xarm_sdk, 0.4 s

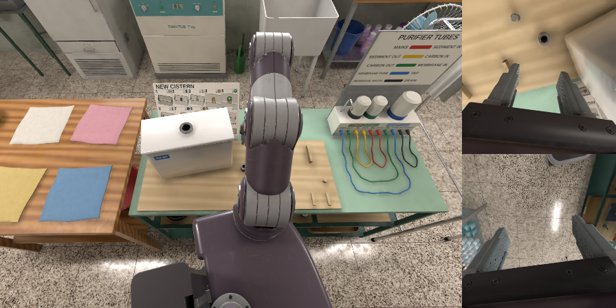R 294 -307 451, 0 0 -100, 0 100 0, 94. L 163 531 222, -1 -1 -100, -75 66 0, 57. Base. Head 76 60. Camera -42 66 998, 12 49 -86, 97 -24 0
right.set_servo_cartesian([294.0, -307.1, 451.0, -180.0, -0.1, -180.0])
right.set_gripper_position(850)
left.set_servo_cartesian([162.8, 531.1, 222.4, 179.9, -1.0, -131.4])
left.set_gripper_position(514)
base.move(0.0, 0.0, 0.0)
head.move(75.9, 59.7)

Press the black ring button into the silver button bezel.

right.set_servo_cartesian([293.9, -306.8, 451.0, -180.0, -0.1, -180.0])
left.set_servo_cartesian([146.8, 521.0, 110.0, 179.7, -0.1, -105.5])
